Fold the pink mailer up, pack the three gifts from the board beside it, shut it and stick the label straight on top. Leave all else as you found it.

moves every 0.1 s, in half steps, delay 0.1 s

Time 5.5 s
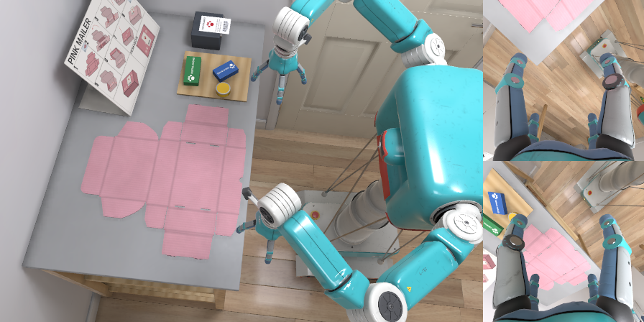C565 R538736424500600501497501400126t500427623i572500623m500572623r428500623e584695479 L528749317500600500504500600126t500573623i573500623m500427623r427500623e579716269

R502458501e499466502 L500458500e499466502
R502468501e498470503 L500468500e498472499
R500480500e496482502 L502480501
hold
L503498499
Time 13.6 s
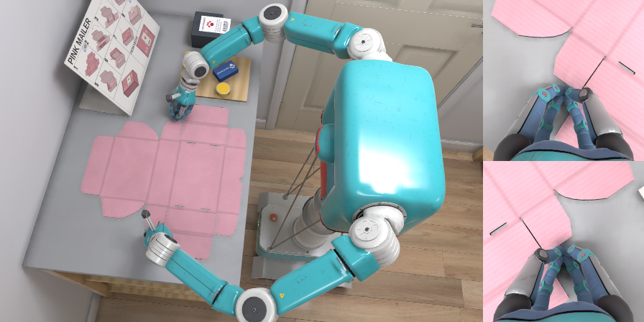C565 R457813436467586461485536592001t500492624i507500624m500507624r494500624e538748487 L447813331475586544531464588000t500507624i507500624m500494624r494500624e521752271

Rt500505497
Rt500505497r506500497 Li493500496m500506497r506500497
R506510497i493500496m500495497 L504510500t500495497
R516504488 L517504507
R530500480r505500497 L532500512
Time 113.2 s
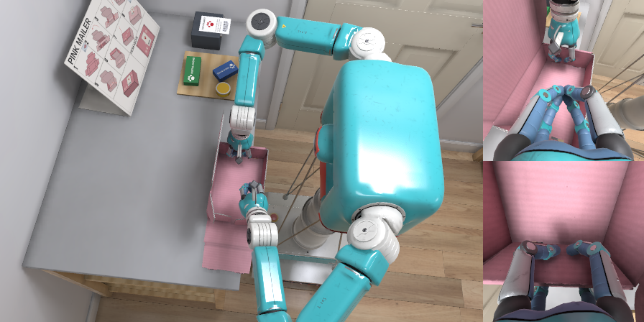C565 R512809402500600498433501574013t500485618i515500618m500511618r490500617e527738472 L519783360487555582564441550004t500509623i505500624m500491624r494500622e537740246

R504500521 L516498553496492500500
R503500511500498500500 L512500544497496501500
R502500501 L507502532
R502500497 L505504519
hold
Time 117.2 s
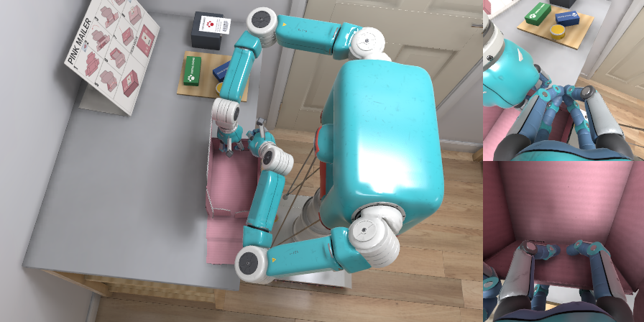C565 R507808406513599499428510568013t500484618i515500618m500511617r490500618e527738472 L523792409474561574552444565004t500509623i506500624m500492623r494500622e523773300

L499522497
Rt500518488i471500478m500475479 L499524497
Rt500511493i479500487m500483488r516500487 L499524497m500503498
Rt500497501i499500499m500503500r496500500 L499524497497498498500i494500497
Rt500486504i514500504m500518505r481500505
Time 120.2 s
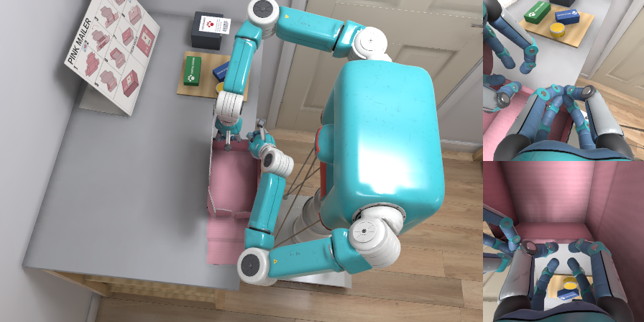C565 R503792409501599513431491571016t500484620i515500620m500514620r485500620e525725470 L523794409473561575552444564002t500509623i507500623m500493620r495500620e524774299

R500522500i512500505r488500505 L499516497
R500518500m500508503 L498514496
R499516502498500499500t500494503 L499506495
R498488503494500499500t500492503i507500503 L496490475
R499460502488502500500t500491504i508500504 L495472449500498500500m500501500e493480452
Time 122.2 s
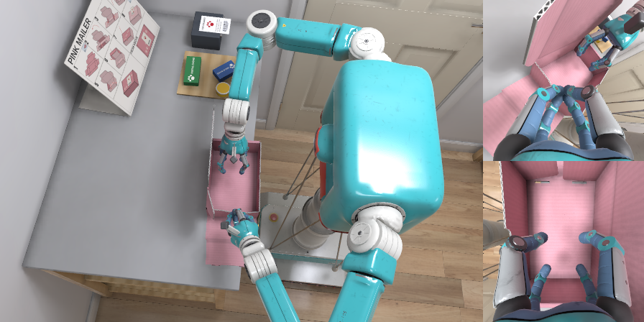C565 R507797381499593464431526567068t500459623i540500624m500541624r459500623e527741470 L507784338472555578496418557004t500509623i506500623m500491622r493500621e555733234

R502558473 L478498499e491502504
R502548485 L489498498e494500503
R503536495 L498498499
R502520501
R503518502m500502500r499500501
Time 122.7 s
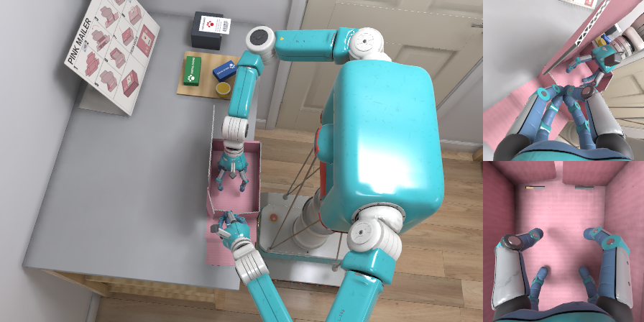C565 R507809374499591459431528566081t500452623i547500623m500546623r453500622e528749465 L503785337471556578492418556004t500509623i506500623m500491623r493500621e552732235

hold
hold
Rm500502501
Rr498500502
Rm500503501 L489498498497504505500
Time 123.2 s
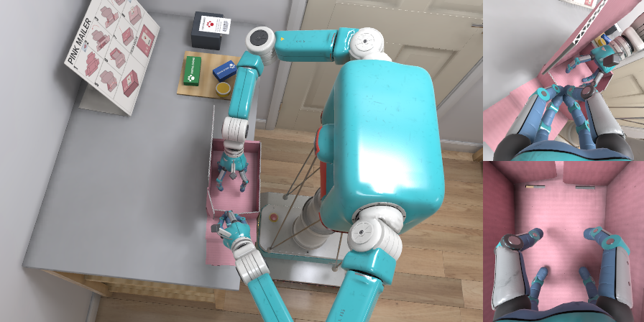C565 R507809374499592460430528566081t500452623i547500623m500547622r453500622e527749464 L503785337471556578492418556004t500509623i506500623m500491623r493500621e552732235

L472498493494512515500
L457496491495514518500
Rr497500502 L453496494i495500497
Rm500504501 L455496497499502502500
Rr497500503 L455498502
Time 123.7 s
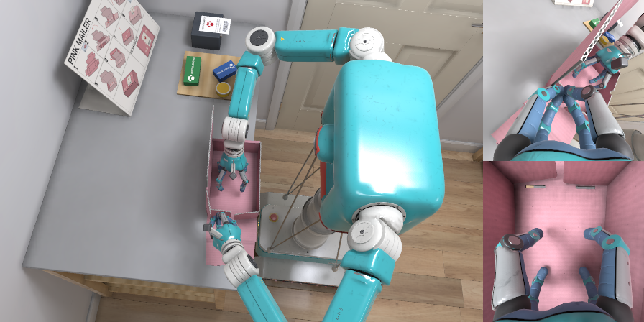C565 R507809374499592460430528566081t500452623i547500623m500547623r453500622e527749464 L495785335472556578504419559004t500509623i506500623m500491623r493500621e550733237

L453500505i496500498
Rr496500502 L453502510
Rm500505501 L465504510
Rr495500502
L496500500
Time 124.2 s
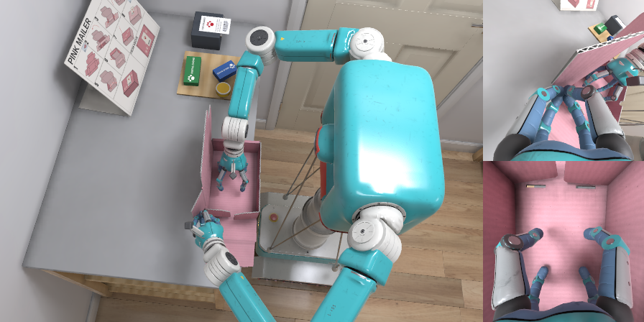C565 R507809374499592461430528566081t500452623i547500623m500547623r454500623e527749464 L484785337472556578504420559004t500509623i505500623m500491623r493500621e544738241

Rr494500502
Rm500506501
Rm500506500r493500501
hold
Rm500507500 L498496503
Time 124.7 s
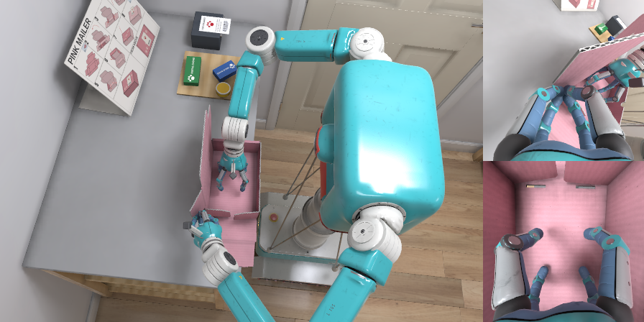C565 R507809374499592461430528566081t500452623i547500623m500547624r454500624e527749464 L483785337472556578504420559004t500509623i505500623m500491623r493500621e544739241

Rr492500501 L496494507
L496492507
L497494505
Rt500503500i496500500m500498500r502500500 L517496494502498497500
Rt500510499i486500498m500487498r513500498 L552498477504492489500
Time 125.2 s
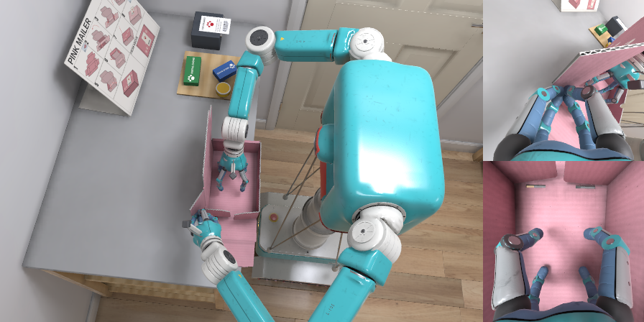C565 R507809374499592461430528566081t500452623i547500623m500547623r454500623e527749464 L483785337472556578504420559004t500509623i506500623m500491623r493500621e543738242

R502516501t500519496i474500494m500473494r527500494 L580500461509486480500i497500498m500503498r500500499
R502508501t500530491i460500485m500458485r543500485 L593502454514482471500t500500499i501500499m500500499r497500500
R501492498t500527491i466500485m500464485r537500485 L589504454519480467500t500502500i506500500m500496500r494500501
R502478501497502501500t500492503i513500505m500513505r487500505 L578504460524478466500t500503500i507500501m500495501r493500502e575476469
R502476501t500482507r474500511 L572508463526478467500t500502501m500497501r496500502e571486476
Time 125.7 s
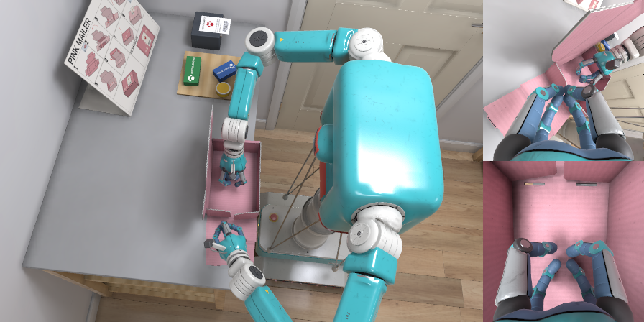C565 R507810374499592460431528566013t500483616i510500612m500509612r491500612e528750464 L503785328472553580479415549006t500510622i508500623m500490622r491500621e559730232

R501482503497502501500t500490506i517500509m500517509r482500509 L565510463522480469500t500500501i502500501m500499501e569492480
R499490506m500504503e502498508 L558512464519482474500m500501500r501500501e566492485
R496496511496500500500i497500501m500497501r503500501e504500514 L556514463517482478500t500499500i499500500m500502500r502500500e562492489
R494500515493500500500t500505500i496500500m500496500r504500500 L551518463515482478500
R494500515492500502500t500505500i495500500m500495500r504500500 L548524461515482478500
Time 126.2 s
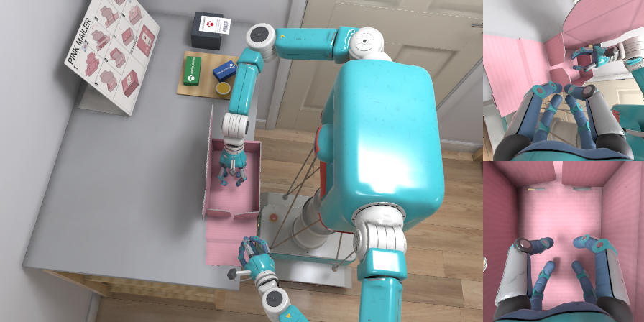C565 R507807375499591458432530567043t500471623i528500623m500528623r472500623e528748467 L520788318469545584449418525009t500511623i512500624m500488623r487500623e578726227

R496500511493500500500t500505500i495500500m500495500r505500500 L545532457520476473500
R499500506t500504499i493500498m500493498r507500498 L542542455525468464500r501500500
R499502502t500501500i499500500m500499500r501500500 L537558456531460453500
R500504500t500506498i492500497m500492497r508500497 L528572463534458453500i499500500
R503508499t500499501i501500501m500501501r498500501 L516582477528468472500
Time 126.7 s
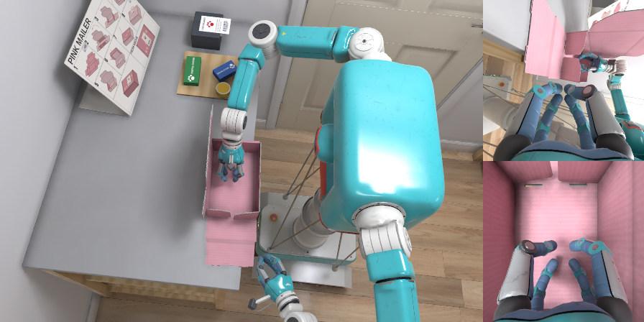C565 R505808378498588453432533565030t500478623i521500622m500521622r479500622e530749471 L531799306459538583424436492008t500511623i512500624m500489623r489500623e596733226

R502514501t500499501r498500501 L504588493518478497500m500501500r501500500
R500524500r497500502 L492586509506482517500
R500528500 L488572516498486527500
R502518501500500500500 L492538509497492517500
Rm500503502r497500502 L496510502
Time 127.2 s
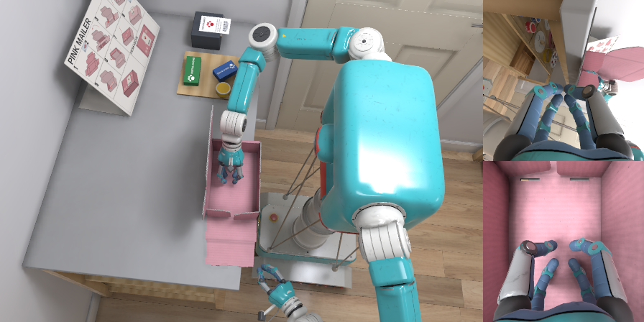C565 R505811378498588453431533565028t500478623i522500623m500520622r481500622e530752470 L531821304442525577428439466008t500511623i511500624m500490623r490500623e609761236

R502514501m500505503r495500503
Rm500506503r494500503
Rm500507503r493500503 L494496506
Rr492500504 L472494528498498503500
Rm500508504r491500504 L459484543494498506500
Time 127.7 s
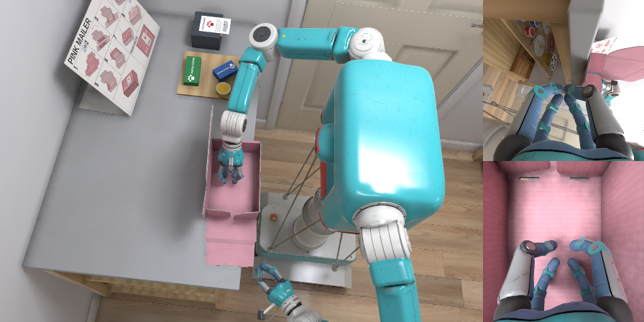C565 R505812378498588453431533565027t500478623i522500623m500518621r482500621e530752470 L530822305440524576430438465007t500511623i511500624m500490623r490500623e610763237

Rm500509504r490500504 L466462538491504504500
Rm500510504r489500504 L478442527486516504500
Rm500511505r488500505 L485430519479530509500
Rm500512505 L486430517473542519500t500506500i506500500m500494500r494500500e399406458
Rr487500505 L476438521468556532500t500508500m500493500r493500500
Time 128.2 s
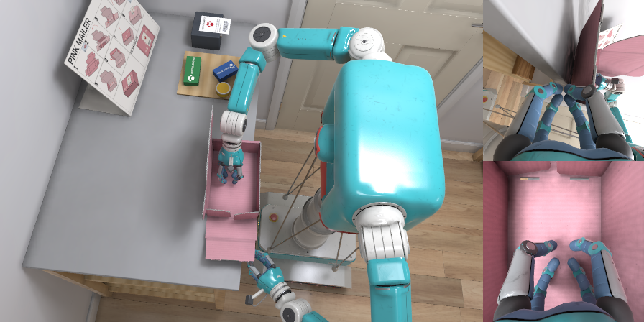C565 R505812378498588453431533565027t500478623i522500623m500518621r482500621e530752470 L522812314447530580431430480007t500510623i511500624m500490623r490500623e597757232

Rm500513505r486500505 L468452519470562540500t500505500m500495500
Rm500514505r485500505 L470466513479556545500t500509500i510500500m500490500r486500501
Rm500515505r484500505 L474478508490546545500t500505500i506500500m500494500r490500501
Rm500516505r483500505 L477486508496538544500t500513500i512500500m500488500r486500500
Rm500517505r482500505 L478488506497534545500t500508500i505500500m500495500r497500500
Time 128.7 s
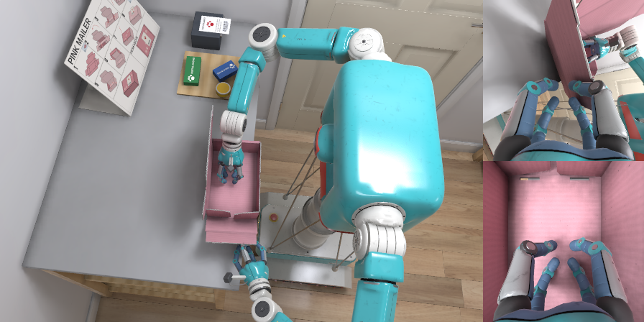C565 R505811378498588453431533565027t500478623i522500623m500518622r482500622e530752470 L517800319478536591464410526027t500520623i520500623m500480623r477500623e575744229

Rr481500506 L481488505497532545500t500516500i511500500m500489500r492500500
Rm500518506r480500506 L481490505498528543500t500511500i505500500m500494500r497500500
Rm500519506 L482494508500526539500t500518500i512500500m500488500r489500500
Rm500520505r479500505 L481496510500524537500t500512500i506500500m500494500r494500500
Rm500520505r479500505 L480494511502522533500t500517499i513500500m500488500r488500500
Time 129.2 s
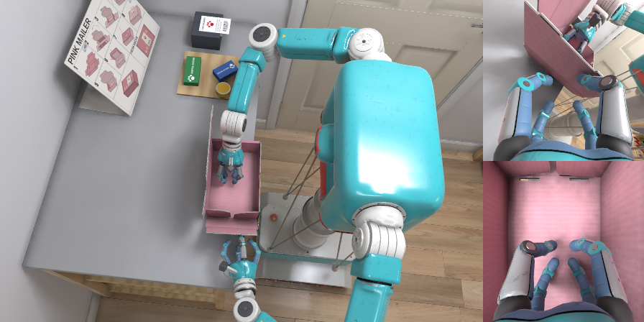C565 R505811378498588453431533565028t500478623i522500623m500519622r481500622e530752470 L512798320491531595511406532056t500537622i532500624m500468623r468500623e570751232

Rm500520505r478500505 L478496515504520530500t500511499i507500500m500493500r493500500
Rm500520505 L480498519504520525500t500517499i514500500m500486500r487500500
Rm500521505r478500505 L482496527503518527500t500518498i515500500m500485500r485500500
L490490538499516530500t500516498i512500499
Rr478500505 L496482551494516534500t500509499e468498512
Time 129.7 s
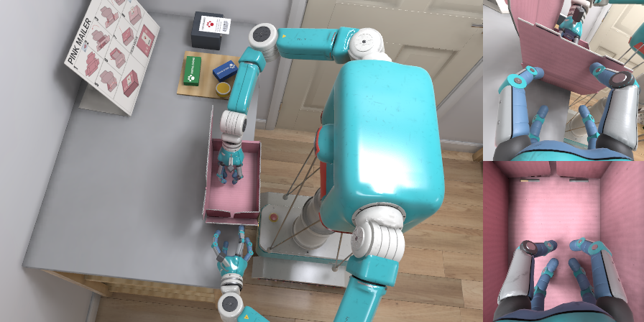C565 R505811377498588453431533565029t500478623i522500623m500520623r480500623e530752470 L506798325502528596543413525095t500560621i549500624m500451624r451500624e563759237

Rm500521504r477500505 L501474563483514534500t500502500e458478508
Rm500522504 L502474568469512530500t500498502i501500500e444456509
L503480564454512524500t500495502
Rr477500504 L502490557441508519500t500488502i496500500m500504500r503500500
Rm500521504r477500504 L503510550434504511500t500489502r504500500
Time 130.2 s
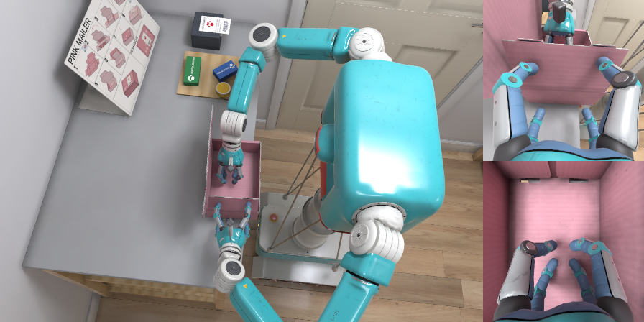C565 R505811377498588453431533565031t500478623i522500623m500522623r479500623e530751470 L507793341504550587569436533108t500566622i556500623m500444623r444500624e549751241

L503530543431502504500t500488501i495500500m500505500
L500546532435500502500t500489500i494500500m500505500r504500500
L498552520443498502500t500491500i490500501m500508500r508500500
Rr477500504 L498542508460498502500t500493500i494500501m500505500r510500500
L497528501473500503500t500494500i491500500m500499500r498500500
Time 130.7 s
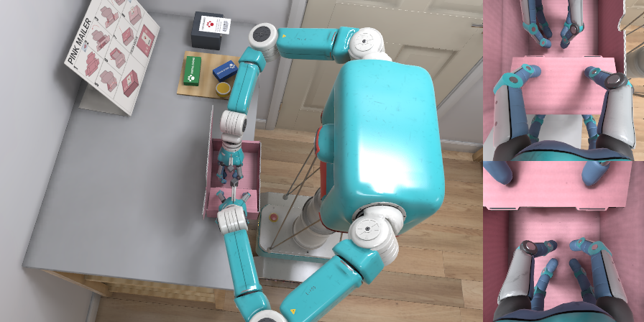C565 R505811377498588453431533565031t500478623i522500623m500522623r478500623e530751470 L507802351502589545573468560083t500548623i550500623m500451623r450500623e525740258

R504516505r476500504 L499522497479500500500t500499500i491500499m500509499r508500499
R504512505t500505500i496500500m500507504r492500504 L500518496482500499500t500501500r508500499
R501498505m500498501r502500501 L500514493484500500500t500496499i489500499m500514498r513500498
R501484505t500508500i492500500m500491500r508500500 L501510494484500500500m500509499r509500499
R501468510498500499500t500504498i494500498m500491497r509500497 L501508494484500500500t500493499i489500499m500508499r508500499
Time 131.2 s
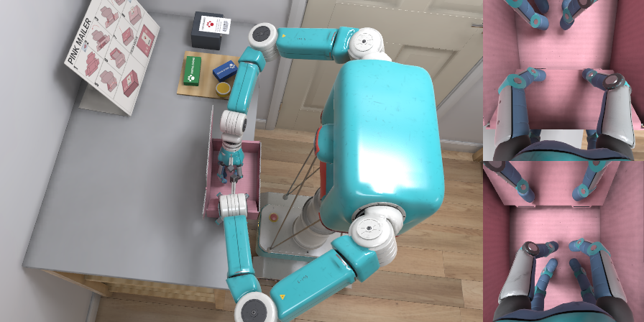C565 R505810377498588453431533565028t500481623i519500623m500523624r477500624e530751470 L506808350501596527573481565069t500544623i542500622m500462622r461500622e520741266

R501454519496500500500t500512494i483500491m500481490r519500490 L503508495481500501500t500493500i488500499m500508500r508500500
R502450536493500500500t500520488i472500482m500471481r529500481 L502508497479500500500t500493499i487500498m500509499r509500499
R502448549490500501500t500500502i500500502m500500502r500500502 L501506498481500501500t500492499i487500498m500511498r510500498
R500448539487502502500t500497505i505500506 L502504497488500500500t500492498i486500497m500512497r511500497
R500448523486502501500t500498503i503500504m500503504r496500505 L503500495t500492499i487500497m500512497r511500497
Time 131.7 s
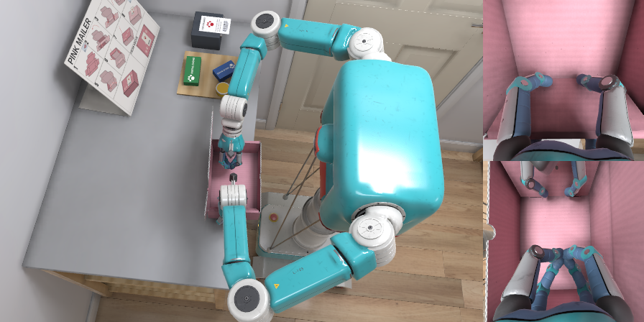C565 R505800385498586449432536563002t500492620i506500619m500507619r493500618e533746480 L506811348500600510573493568047t500533622i529500621m500472621r472500621e516740273

R502448513486502501500t500503501i499500502m500499502r501500502 L502500492503500499500t500493499i486500496m500512497r510500497
R500450507483504502500t500505500i496500500m500497501r503500501 L501500494505500499500t500494499i484500495m500513496r510500497
R500462504481506501500t500505500i495500500m500495500r505500500 L501500494505500499500t500493498i484500494m500513495r510500496
R501474503479508500500t500505500i494500500m500494500r505500500 L503500495507500500500i482500493m500514494r511500496
R499486495476508502500m500494499r506500499 L501500494507498500500t500492497i481500493m500515494r511500496
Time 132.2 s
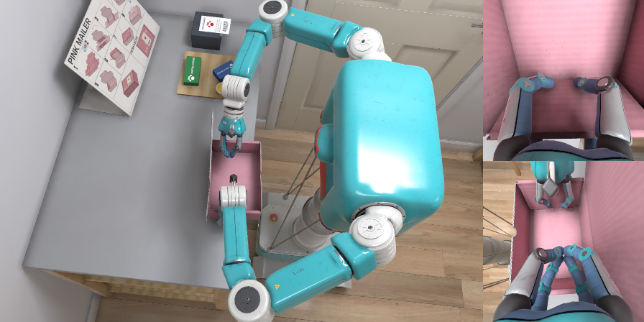C565 R505787389495577437433545560003t500493624i508500624m500509624r491500624e537744489 L506811347501599511574492567039t500528621i527500622m500476621r477500620e517740271

R498494487470508504500t500506497i493500496m500493496r507500496 L501500494507498500500t500491497i480500492m500516493r512500495
R499498481467508504500t500508496i491500495m500492496r509500496 L502500497507500500500t500490496i479500491m500517493r513500495
R499500478469508505500i491500495m500492496r509500496 L502500497507500500500t500490496i479500490m501518492r514500494
R499500481475508507500 L502500497507500500500t500490496i479500490m501518492r514500494
R500498488482506503500 Lt500490496i479500489m501518491r514500493
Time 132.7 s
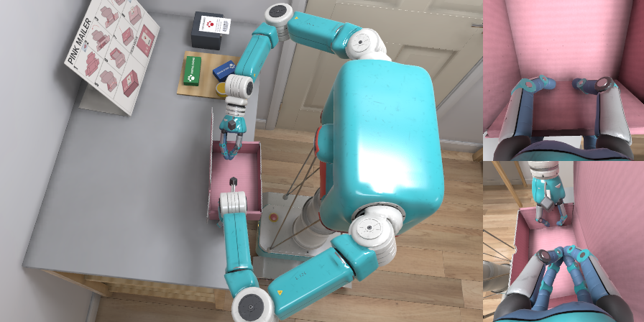C565 R504785385488557419436558551000t500494625i507500624m500507624r492500624e544753492 L506811346500599517573488567033t500526620i524500621m500479620r480500620e519741267

Rr508500496 L503498499498500499500i480500490m501518491r513500493
R501498498t500506497 L502496501490500501500t500491497i481500490m501517491r513500494
Ri492500496 L500494500483500502500t500492497i482500490m501517491r512500494
Rt500506496 L501494503478500501500i482500490m501517490r512500494
Rr507500496 L502494501486500501500t500493497i482500490m501517490r512500494
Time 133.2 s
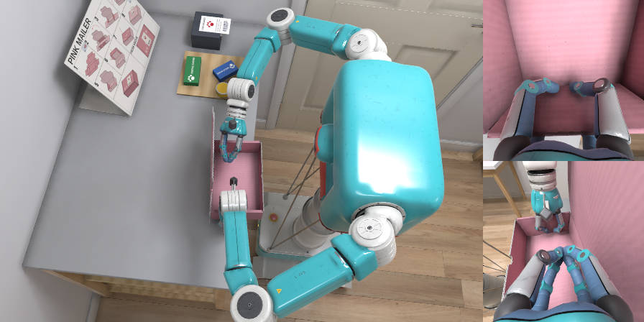C565 R503785383485550415437561547000t500494625i507500625m500507624r493500625e546757493 L506811345500599511573492567021t500519619i517500619m500485619r486500618e518740270

Lt500493496i483500491m501516490r512500494
Lt500487494i477500487m500522487r519500489
Rt500506497 L502498501500500500500i476500486m500523486r519500488
Ri493500496 Lt500486493i475500484m500524484r520500486
Rm500493496 Lt500486492i474500481m500525481r521500484
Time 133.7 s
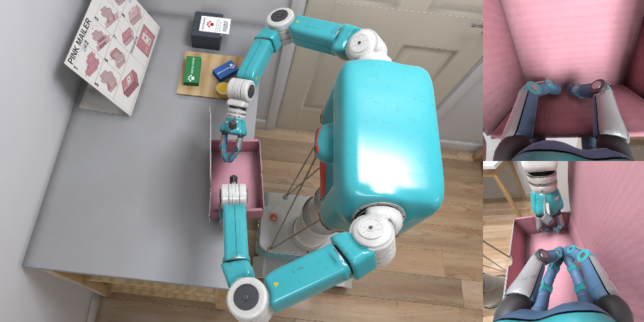C565 R503785383485550415437561547000t500494624i507500624m500507624r493500624e546757493 L506811345500600505573497568014t500516618i514500619m500488619r490500618e516740273

L501496498t500485491i473500480m500525480r522500483
Li472500479m500526479r523500482
R504498498t500505497r506500496 Lt500484490i471500478m500527478r524500481
Lt500484489i471500477m500528477r525500480
Lt500483489i470500476m500529476
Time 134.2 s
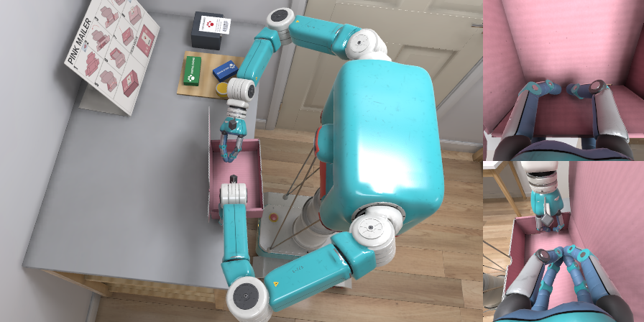C565 R504785383485550415437561547000t500494624i507500624m500507624r492500624e546757492 L506811345500600504573497568013t500515618i514500619m500488619r490500618e516740273

Rt500505497 Lt500482488i469500475m500529474r526500478
Ri494500496
R504496498502504501500 L492498502500502500500
R504494493503510499500 L473498503501506503500
R505494491505512499500e492492498 L459496504501508503500
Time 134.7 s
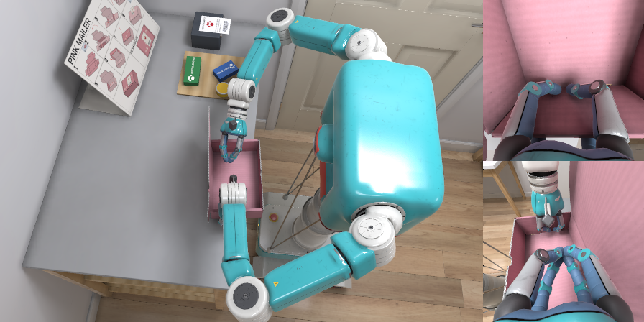C565 R504785382484551415437561548000t500494624i508500624m500507624r492500624e546757492 L506811345500600504574497567013t500515618i514500619m500488619r490500618e516740274

R506494490505514499500e491496495 L456496505501508503500
R507492492505516499500i494500497r506500497e497504494 L457498507501508503500
R507492492505516499500e499512490 L457498507501508503500
R506494490505514499500e498514487 L456496505502508504500
R506494490505514499500 L457498503502508504500
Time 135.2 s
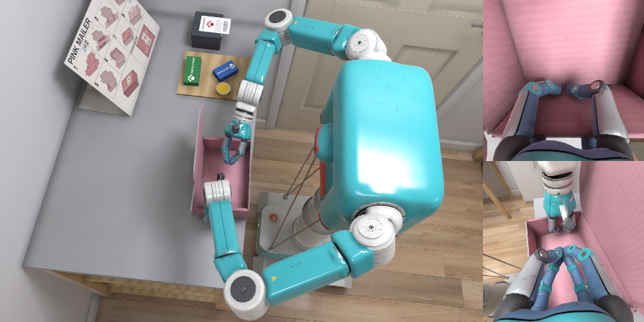C565 R505783380474555421445559559000t500494624i508500624m500507624r492500624e544757491 L493811347498600504579499562013t500515618i514500619m500488619r490500618e514739277

R504492493503512499500t500504497m500494496 L467496504501506503500
L485496503
hold
Rm500494497
Rr505500497
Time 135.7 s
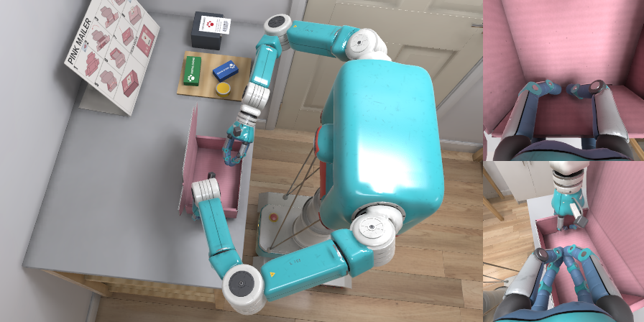C565 R505783379468557424451558565000t500493623i508500624m500507623r492500624e544760488 L486811348497600505581500558013t500515618i514500619m500488619r490500618e513739280

R503502479503502499500 L503496499501500498500
R506508441505506499500 L503494499500500493500
R509510413506508497500 L498494499500500488500
R506512405506508497500i495500497 L500492500502500489500
R502512411505506499500 L502492501501500494500
